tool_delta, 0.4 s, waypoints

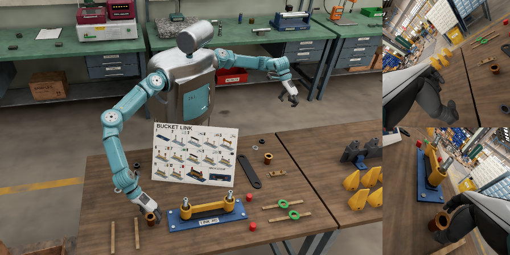R -160 1058 717, 0 100 0, 86 0 -50, 60, tips 15 10 124, 24 85 126, 6 85 125. L 541 845 1288, 0 100 0, -61 0 79, 33, tips 15 -14 109, 15 -80 110, 7 -44 74. Base. Camera 1118, 1 62 79, 100 -2 0

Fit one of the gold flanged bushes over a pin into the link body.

R500500502500500500491t500505500i500496500m500495500 L500500500t500500500i500500500m500500500 B500500500
